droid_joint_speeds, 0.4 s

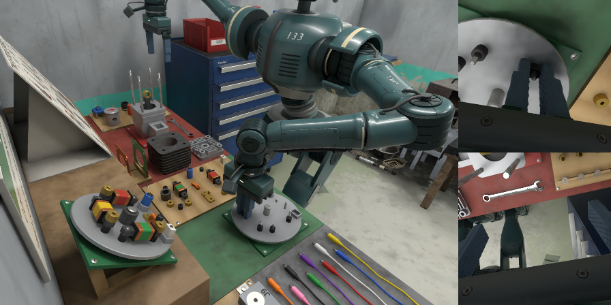R joints -15 120 29 117 -59 86 -142, 356 -322 259, 0 0 -100, 0 -100 0, 110. L joints 88 55 -103 105 -95 76 -121, 442 256 32, 0 -1 -100, 13 -99 1, 12. Torso joints 355. Base. Camera 805 614 525, -54 -64 -54, -78 62 5

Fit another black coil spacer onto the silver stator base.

[0.00, 0.00, 0.00, 0.00, 0.00, 0.00, 0.00, 0.00, 0.00, 0.00, 0.00, 0.00, 0.00, 0.00, 0.00, 0.72, 0.000, 0.000, 0.000, 0.000]
